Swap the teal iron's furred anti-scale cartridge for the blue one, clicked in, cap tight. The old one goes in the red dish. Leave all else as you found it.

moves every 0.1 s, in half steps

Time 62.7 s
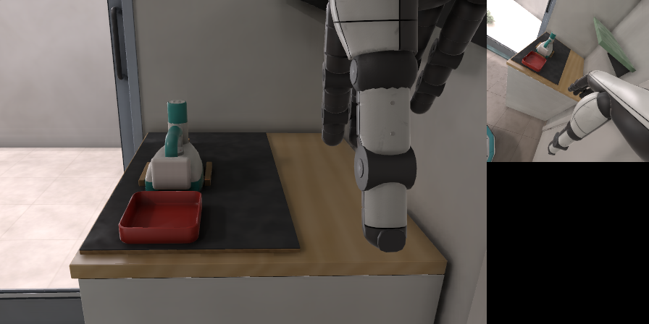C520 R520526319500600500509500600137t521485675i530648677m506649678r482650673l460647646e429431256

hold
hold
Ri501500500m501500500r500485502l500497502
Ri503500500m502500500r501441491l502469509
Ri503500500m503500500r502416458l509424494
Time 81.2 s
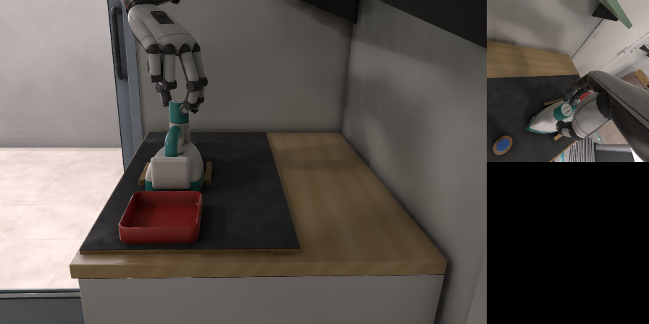C520 R466550466500600500571500430055t521528676i533604678m509605678r486557593l470556585e394457397

R500498497500500500500
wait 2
R503500500
Rt500502500i500497500m500498500
R502500501t500507500i500492500m500492500
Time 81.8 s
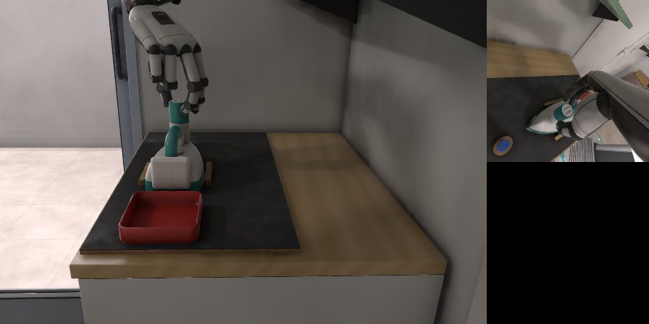C520 R466550466500600500571500429053t521529676i533602678m509604678r486557593l470556585e394458397

Rt500511500i500487500m500488500
R500498497t500511500i500493500m500488500
Rt500508501i500494500m500495500
Rt500502499i500497499m499498499
Rt501515495i499490497m499492496r500501497l500500497
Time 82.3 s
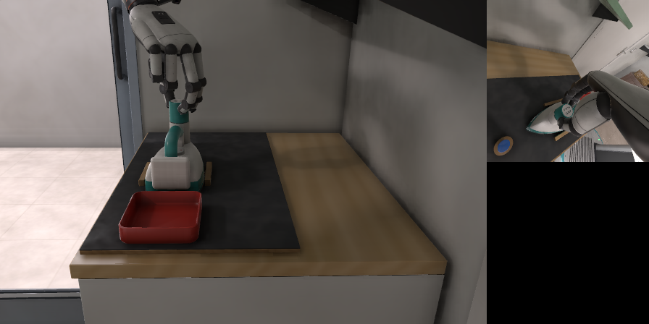C520 R467550466500600500571500430035t522538677i534593679m509595679r486557593l470556585e394458397

Rt502527491i498485495m499486494r500500496l501500496
R498498499500498500500t502527491r500500496
R498498499500482500500t503530490i498484495m499485494r500500496l501501496
R500496497500464500500r500500496
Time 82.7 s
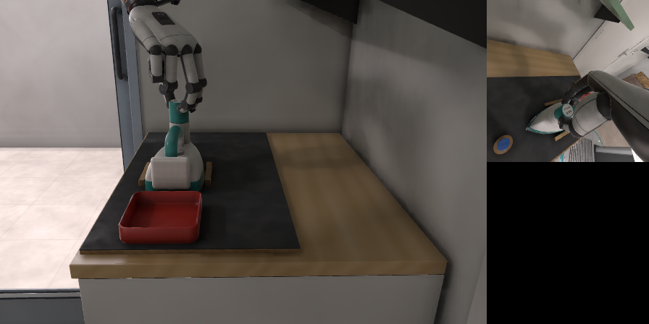C520 R466551467500600500575500433031t522540675i534592678m508593677r486557589l470556580e393457396

R500496497501442498500t503531490i497482495m500483494r500500496l501501497
R501496498501428498500t502531490m500484494r499501496l500501497
R502496497501420498500
R501496498501418498500t501529491i498484495m500486495r499501496l500501497
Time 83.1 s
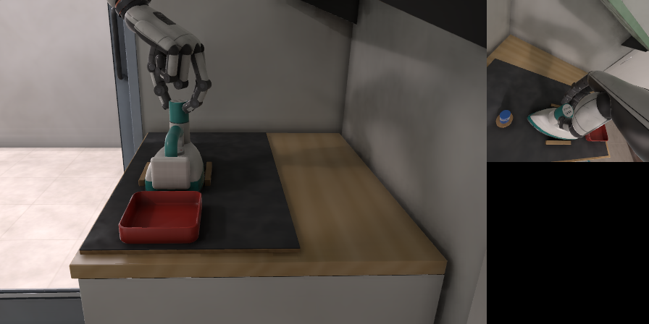C520 R466550466500600499597500477031t522540676i533591678m508592677r486558584l470558576e388446385

R501496498503416500500t501527492i498486496m500487496l500501497
R502496497503418500500t501525493i498487496m500488496r500501497l500501497
R502496497503428500500t501523494i498488497m500489496r500502498l500501498
R502498497503440500500t501522494i498489497m500490496
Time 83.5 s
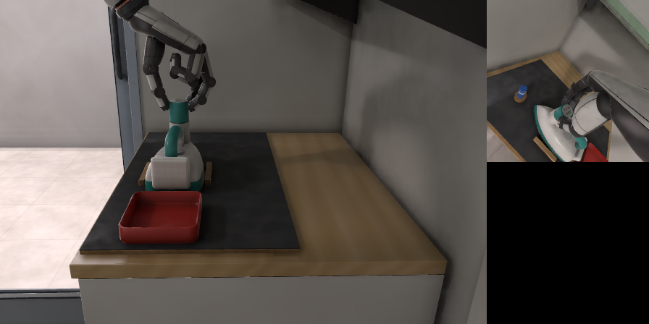C520 R466550466500600499593501536031t522539676i534590678m508592678r486559580l469559573e386440373

R502498497503448500500t501521494i498490497m500491496r500502499
R502498497503456500500t500520495m500492497
R502498497503462500500t500519495i499491497
R501498498503464500500t500521494i499490497
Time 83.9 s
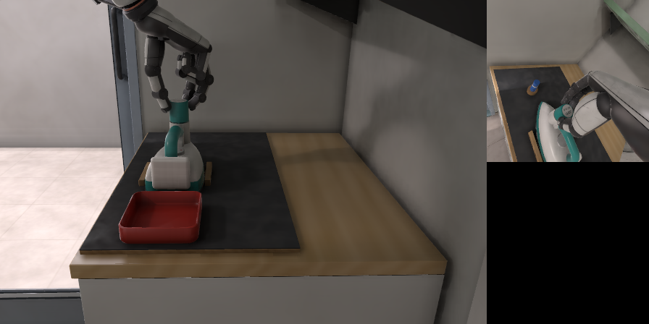C520 R466550466500600499575501566032t522538676i534590678m509592678r486560580l469559572e387438369

R502498497502466501500
R501496498502468501500
R503496500502466501500t500523494i498489497m500490496
R503498500503464500500
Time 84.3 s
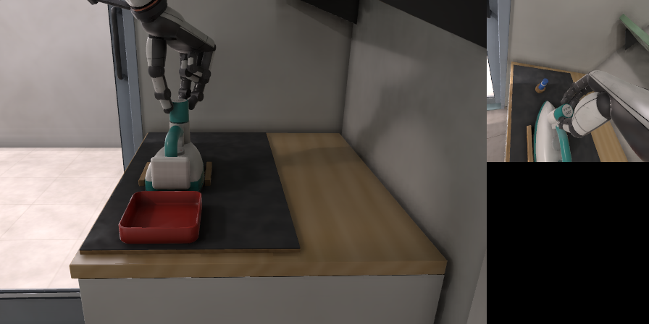C520 R466550466500600499556501583031t522539676i534590678m509592678r486560580l469559572e390439368

R503498500503464500500
R503496500502460501500t500522494
R503496500503454502500
R503496500503448502500
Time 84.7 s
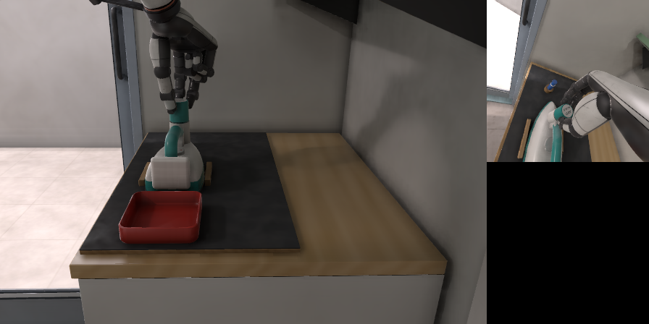C520 R466550466501600499528501596031t522538676i534590678m509592678r486560580l469559572e394441369

R503496500502440501500
R503496500502430501500
R503496500502424501500
R504496501500420503500i498490497m500491497
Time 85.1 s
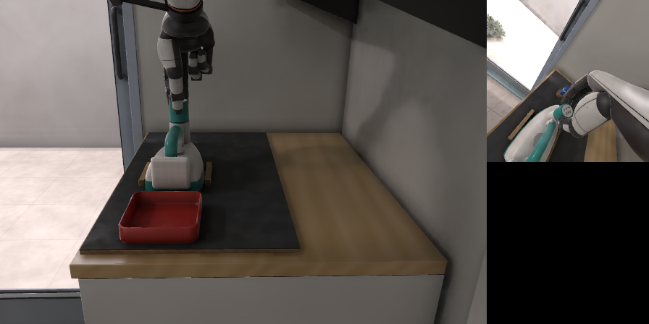C520 R466550466501600499478501598031t522539676i534590678m509592678r486560580l469559572e404447373

R503496500500420503500
R503496500500424503500
R502496501500434503500
R502496501499450504500t499517495i498491497m500493497
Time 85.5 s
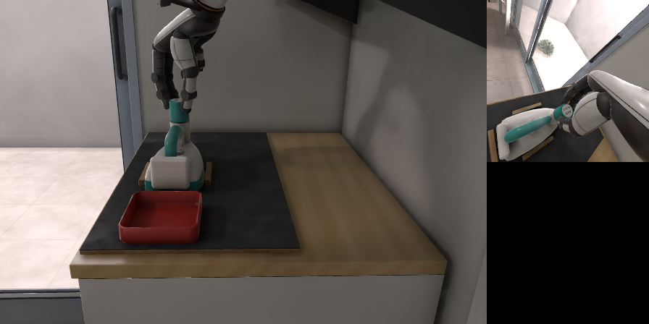C520 R466550466501600501430500571031t523539676i534591678m509592678r486560580l469559572e415460382

R500498500498472503500t499507499i499497499m500497499
R500498500499490502500t500499500i500501500m500501500
Rt500498500m500501500
Rt500498500i500501500m500502500
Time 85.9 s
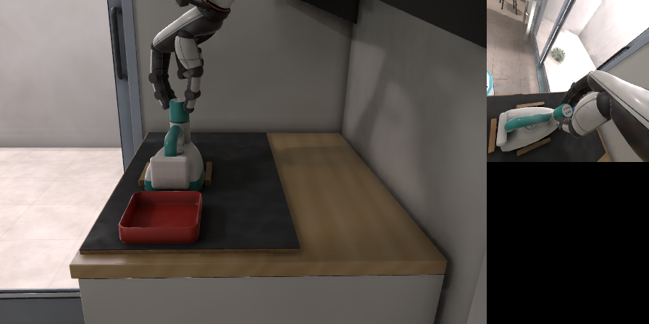C520 R467550466500600500421500562035t523537676i534593678m509594678r486560580l469559572e418464385

Rt500498500i500502500m500502500
Rt499495500i500506500m500506500r500499501l500499501
Rt499491500i499513500m500510500r500500505l501498505
Rt499493500i499510500r500498505l500498504
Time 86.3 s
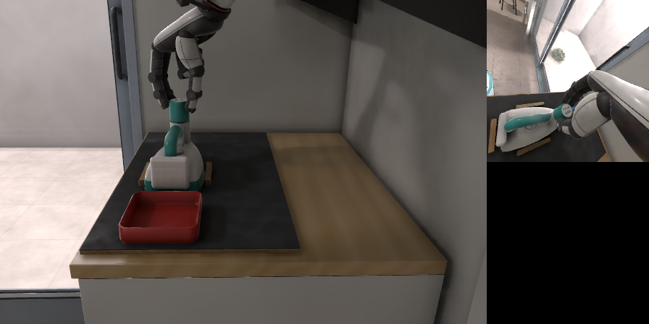C520 R467550466500600500421500562047t522532676i534599678m509600678r486560581l469558574e418465385

Rt499497500r500498510l501498507
Rl500499505
Rr500499506l501500504
R498498499500502500500r500500503l501500502
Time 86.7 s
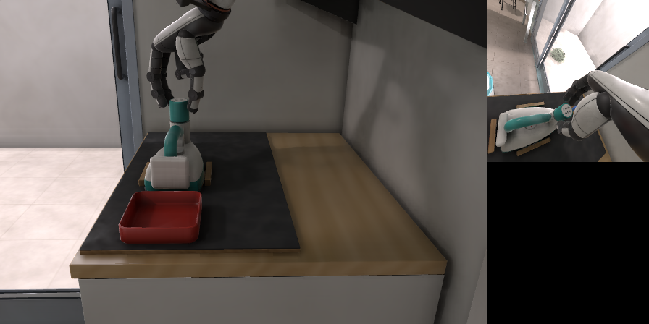C520 R467550466500600500421500562055t521529676i533605678m509605678r486558591l469556581e418465385

R498498499500520500500r500500503l501500502
R498496499500544500500l500500502
R500494497501566498500l500500502
R500496497501580498500l500499502
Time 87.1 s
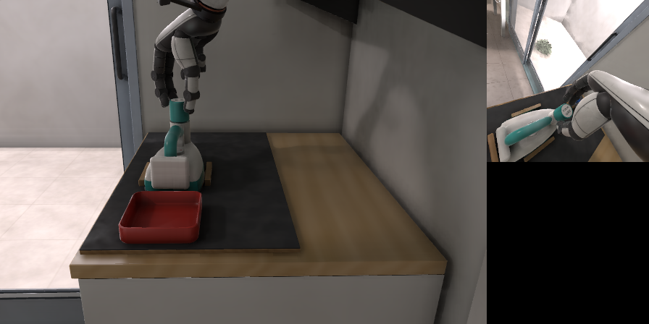C520 R467550467499600499443500582055t521529676i533605678m509605678r486557594l469556583e413457380

R500496497501588498500
R500496497502588497500
R500496497502578497500
R498496499502564497500
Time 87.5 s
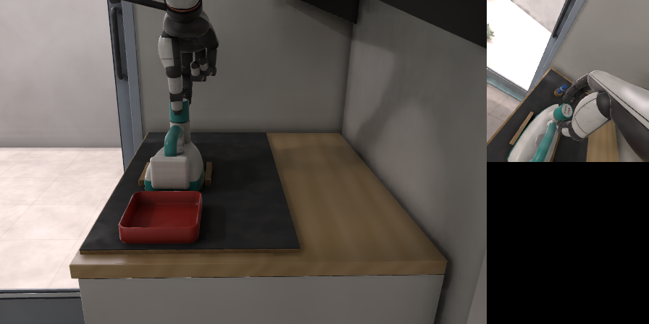C520 R467550466498600499503501600055t521529676i533605678m509605678r486557594l469555585e401444371

R498498499501556496500
R498496499501552496500
R498496499501544496500
R498496499500540497500
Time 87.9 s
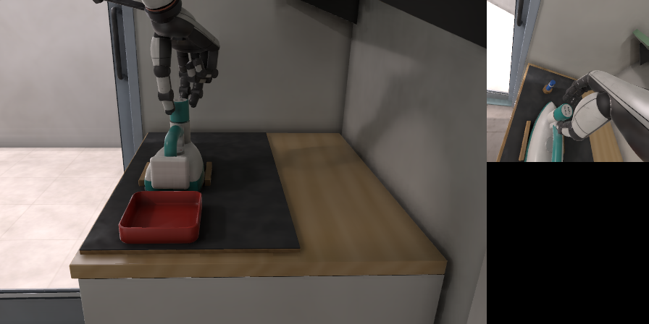C520 R467550466499600500540501592055t521529676i533605678m509605678r486557594l469555585e393440368

R498498499500538497500
R498496499500534497500
R498496499500534497500
R498498499500532497500
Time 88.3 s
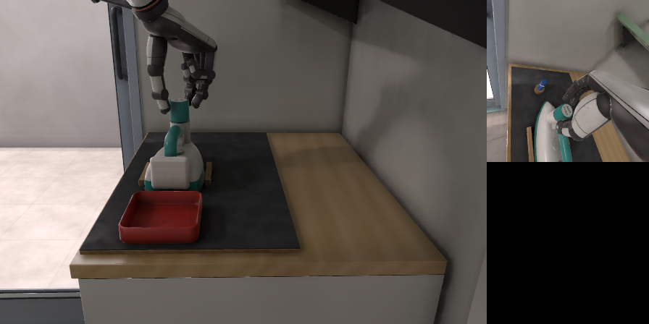C520 R466550466499600500564500577055t521529676i533605678m509605678r486557594l469555585e389439368

R500498497500532497500
R500496497498534499500
R500496500498538499500
R500498500498540499500
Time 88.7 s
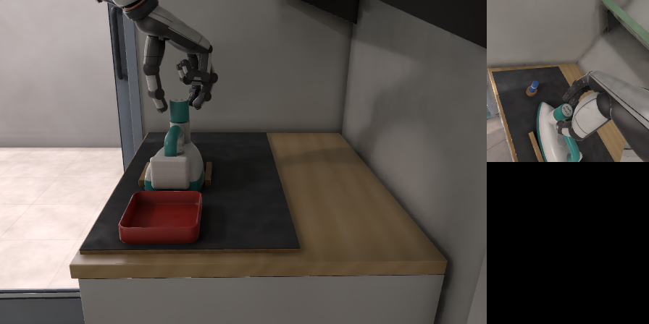C520 R466550466499600501581501558055t521529676i533605678m509605678r486557594l469555585e387438369

R500498500498548499500
R500496500498560499500
R500496500498568496500
R501498498497578498500
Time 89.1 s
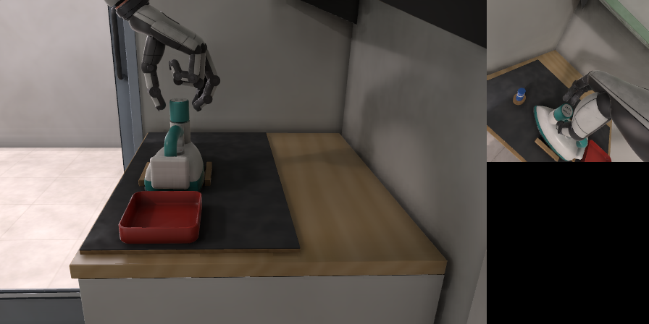C520 R466550466499600501598501519055t521529676i533605678m509605678r486557594l469555585e386440375

R498498499498588499500
R498500499498590499500
R498500499497590500500
R498500499496576502500
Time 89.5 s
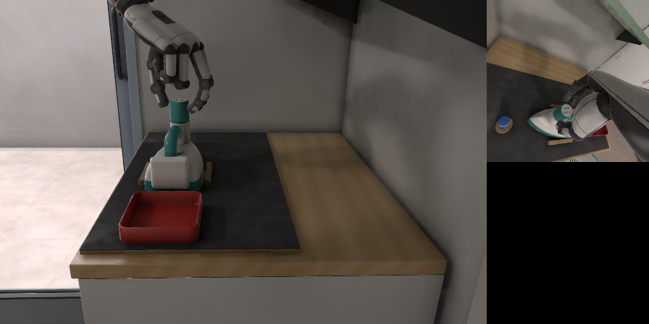C520 R467550466500600502592500462055t521529676i533605678m509605678r486557594l469555585e390450389

R498500499496560502500
R498500499497538500500
R498500499499516502500
hold
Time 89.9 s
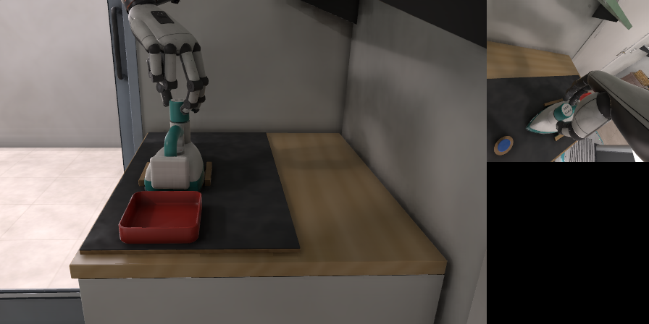C520 R466550467500600500571500430055t521529676i533605678m509605678r486557594l469555585e394458397

R502498497500500500500
hold
hold
Rt500501500i500498500m500498500
Rt500507500i500492500m500492500
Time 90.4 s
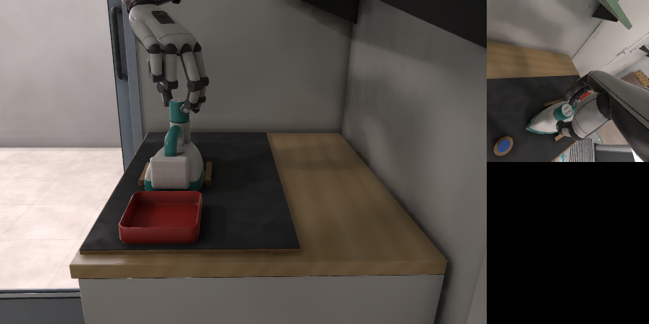C520 R467550466500600500571500430055t521529676i533605678m509605678r486557594l469555585e394458397

Rt500511500i500487500m500487500
Rt500511501i500488500m500488500
Rt500508500i500494499m500494499
Rt500502499
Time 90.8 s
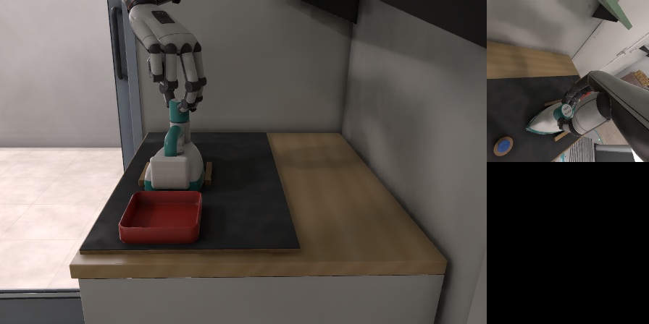C520 R467550466500600500571500430035t521538677i534594678m509593679r486557594l469555585e394458397

Rt501515495i499492497m499492496r500500497l501501497
Rt502526491i498486496m499486494r500500496l501501496
Rt503530491i498484496m499485494r500500496
R498496499500484500500t503531490m500484494r499500496l501501496
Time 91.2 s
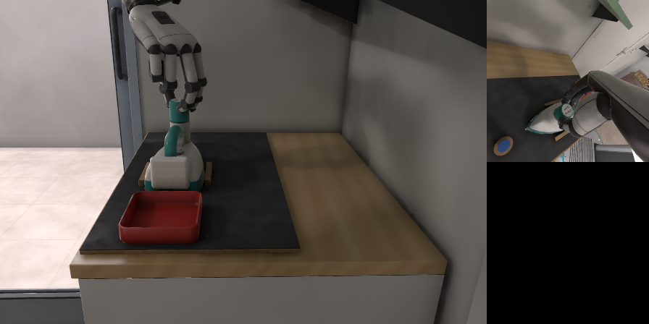C520 R467550466500600500571500430032t521539676i534592678m508592678r486557590l470556581e394458397

R500496497500464500500t503532490i498482495m500483494r499500496
R500496497500446500500t503531490i498483495r500500496l501501497
R501496498501430498500t502530490i497484495m499485494r500501496l500501497
R501496498501422498500t502528492i497486496m499486495r500501496l500501497
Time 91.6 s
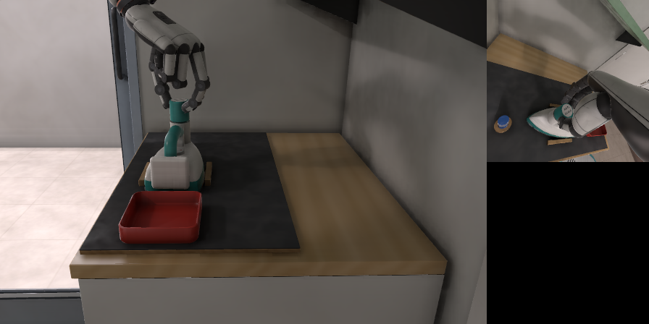C520 R467550466500600499595500469031t522539676i534592678m508591678r486558585l470558576e390449389

R500496497501420498500t502526492i498487496m500487495r500501496l500501497
R500496497503418500500t502524493i498487496m500488495r500501496l500501497
R500496497503418500500t501523494i498488497m500489496l500501497
R500496497503428500500t501522494i498489497r499502498
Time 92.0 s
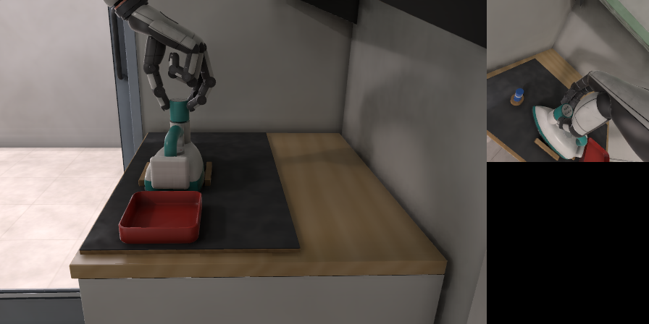C520 R466550466500600499596500529032t522539676i534592678m509591678r486559581l469559573e386441375

R500496497503438500500m500490496
R500496497503446500500t501521494r499502499
R500496497502454501500t500520494i498489497
R500496497502460501500
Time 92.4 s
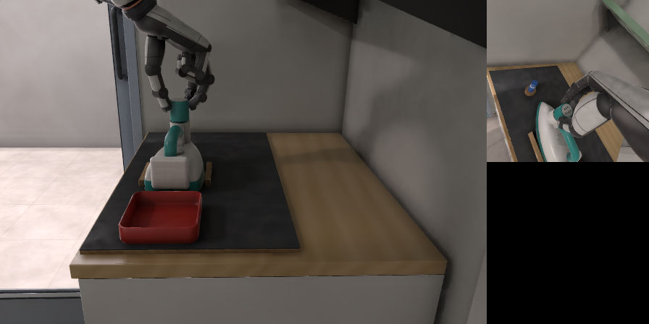C520 R466550466500600499578501563032t522539676i534592678m509592678r485561580l469559572e387438370

R500496497502464501500
R500496497502468501500t501523494i498488497m500489496
R498496499502468501500
R500496497503466502500
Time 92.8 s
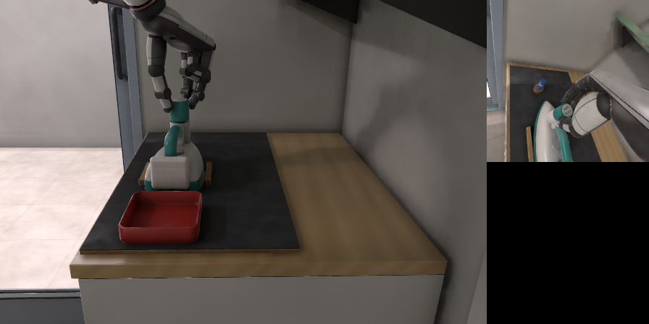C520 R466550466501600499560500580032t522539676i534592678m509592678r485561580l469559572e389438368

R500496500503464502500
R500496500502462501500t500521494
R500496500502460501500
R500496500502454501500
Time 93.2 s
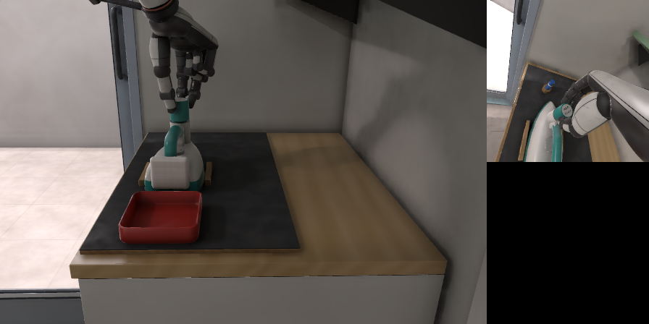C520 R467550466501600499534500594032t522539676i534592678m509591678r485561580l469559572e393440368

R500496500502450501500t499520495i499489497m500490496
R500496500500440503500
R500496500500430503500t499519495i498490497m500491496
R500496500500424503500i498490497
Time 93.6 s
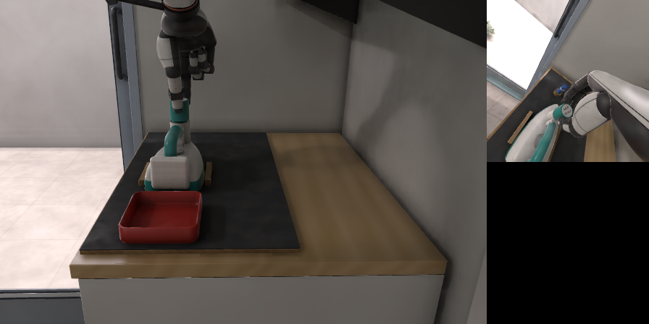C520 R467550466502600499487501599032t522538676i534592678m509591678r485561580l469559572e401445372

R500496497500420503500i498491497
R500496497500420503500
R501496498499424504500
R500496500499436504500t500521494i498489497m499490496
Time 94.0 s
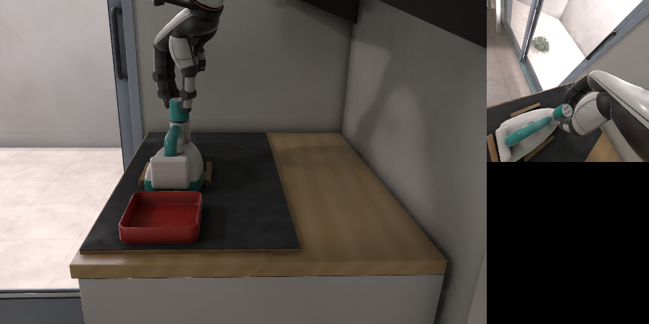C520 R467550466501600500435501576032t522539676i534592678m509592678r485561580l469559572e413456380

R498496499499452504500t500517496i499491498m499492497
R498496499498472503500t500507499i499497499m500497499
R500496500499490502500t500499500i500501500m501500500
R498496499499498502500t500499500i500501500m501501500
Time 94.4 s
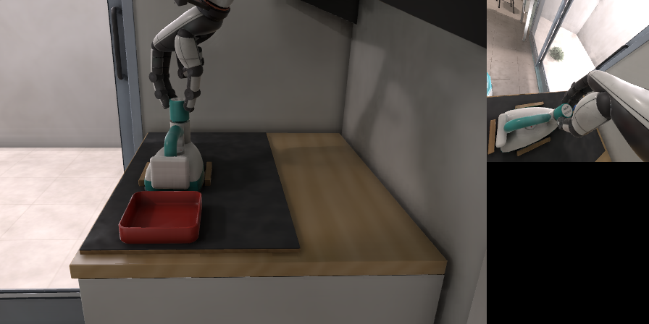C520 R467550466501600500422500563035t522537677i534594678m509593678r485561580l469559572e418463384

Rt499498500i500501500m500502500
R498498499t499498500i500502500m500502500
Rt499495500i500506500m500506500r500499501l500499501
Rt500491500i500510500m500511500r500499502l501498505
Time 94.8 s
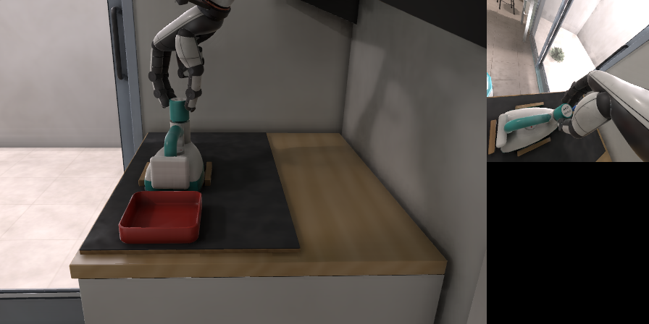C520 R467549466500600500422500563043t521533677i534598678m509597678r486560580l469559573e418464385

Rt500494500r500497509l500498504
Rr500500507l501498508
Rr500499504l501499505
Rr500500503l501500504
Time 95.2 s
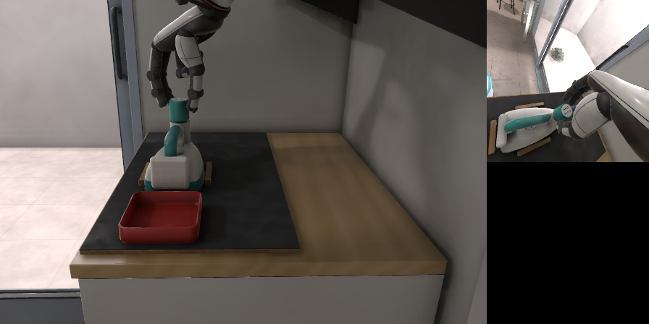C520 R467550466500600500422500563055t521529677i534604678m509605678r486559588l469556581e418464385

R498498499500502500500r500500503l501500502
R498498499500522500500r500500503l500500502
R500498497500548500500r500500503l500500502
R500496497501568498500l500500502
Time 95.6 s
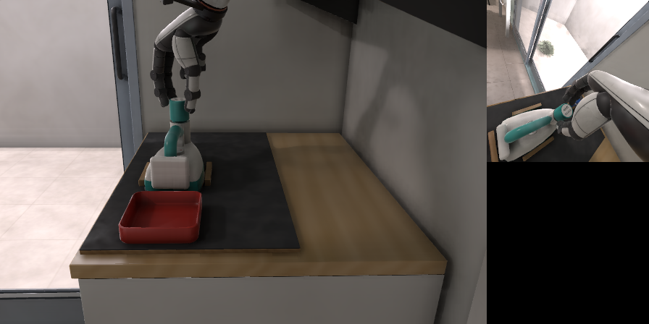C520 R467550466499600499439501580055t521529677i534605678m509605678r486558592l469556583e415459382

R500496497501582498500r500499502
R498496499503586500500l501499501
R498496499504582498500r500499501
R498496496502578497500
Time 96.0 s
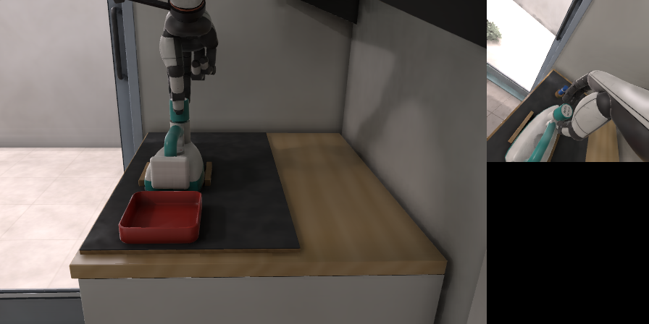C520 R467550466498600499497501600055t521529677i534605678m509605678r486557593l470555585e403446373

R497496498501566496500
R498496499501556496500
R498498499500550497500
R498498499500546497500
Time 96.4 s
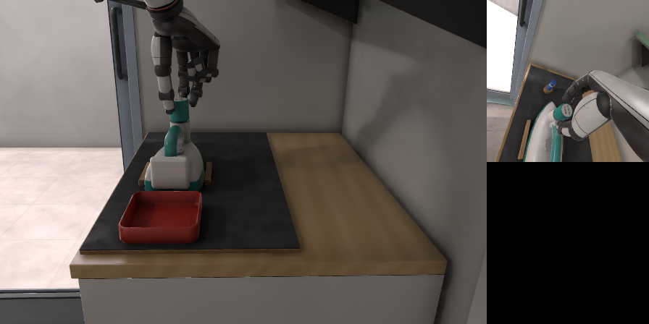C520 R467550466499600499534501594055t521529677i534605678m509605678r486557594l470555585e394440369

R498496499500540497500
R498496499500536497500
R498498499500534497500
R498498499500534497500
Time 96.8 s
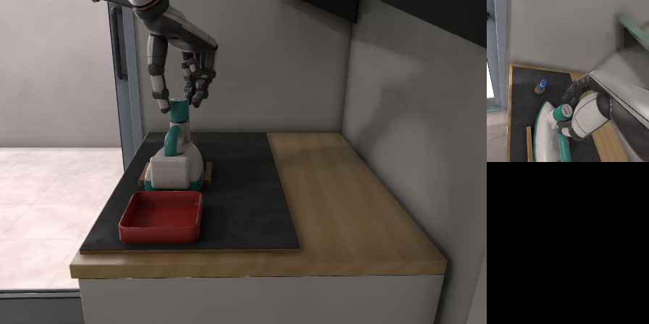C520 R467550466499600500562501578055t521529677i534605678m509605678r486557594l470555585e390439368

R498498499500532497500
R498496499500534497500
R498498499498536499500
R498498499498536499500
